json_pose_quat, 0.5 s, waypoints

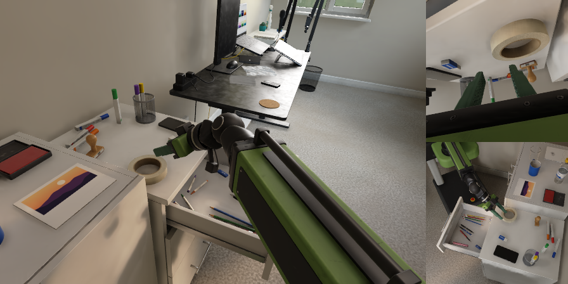R 755 79 795, 71 41 -58, -51 86 -2, 47. Camera 153 202 1223, 76 -35 -55, -38 -92 6
{"arm": {"position": [0.755, 0.079, 0.795], "rotation": [0.445, -0.239, 0.856, 0.114], "gripper": 0.047}}

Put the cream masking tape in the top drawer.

{"arm": {"position": [0.768, 0.096, 0.747], "rotation": [0.333, -0.242, 0.907, 0.090]}}
